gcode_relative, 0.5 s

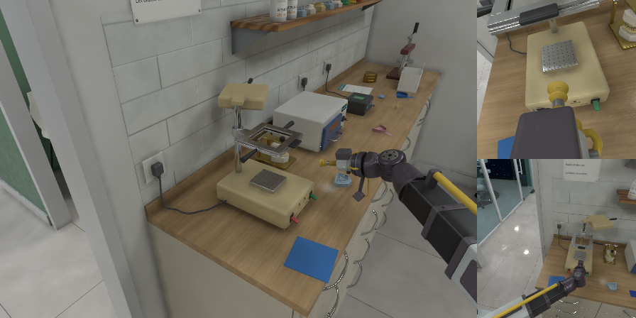R 506 606 221, 1 95 -31, 100 -1 0, 40. Camera -254 348 712, 69 50 -53, 59 -81 -1

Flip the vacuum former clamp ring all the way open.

G91 G1 X-5.9 Y62.9 Z10.3 A-0.1 B0.3 C0.3 S40.0
